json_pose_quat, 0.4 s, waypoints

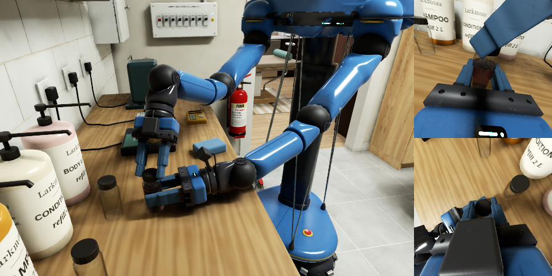R 859 -79 104, 57 28 -77, 44 -90 0, 37. L 862 -83 46, 76 -64 -7, -64 -76 0, 42. Camera 1172 309 423, -72 -53 -44, -59 81 -1
{"right": {"position": [0.859, -0.079, 0.104], "rotation": [0.077, -0.916, -0.214, -0.331], "gripper": 0.037}, "left": {"position": [0.862, -0.083, 0.046], "rotation": [0.235, 0.687, -0.250, 0.641], "gripper": 0.042}}

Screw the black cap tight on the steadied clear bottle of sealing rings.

{"right": {"position": [0.860, -0.080, 0.103], "rotation": [0.005, -0.941, -0.014, -0.339], "gripper": 0.000}, "left": {"rotation": [0.234, 0.687, -0.251, 0.640], "gripper": 0.033}}
